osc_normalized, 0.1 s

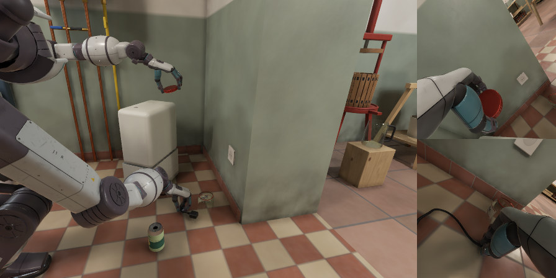R 667 315 22, 2 4 -100, 100 -5 2, 0, tips 20 41 156, 30 61 154, 5 63 155. L 646 573 627, 27 12 -96, -95 19 -25, 67, tips 23 -13 153, 30 -104 154, 5 -98 154. Camera 558 -639 799, 23 90 -36, 97 -24 3

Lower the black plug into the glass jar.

[0.000, 0.000, 0.000, 0.000, 0.000, 0.000, 1.00, 0.000, 0.000, 0.000, 0.000, 0.000, 0.000, 0.000, 0.000, 0.000, 0.000, 0.000, 0.000, 0.000, 0.000, 0.000, 0.11, 0.000, 0.000, 0.000, 0.000, 0.000, 0.000, 0.000, 0.000, 0.000]
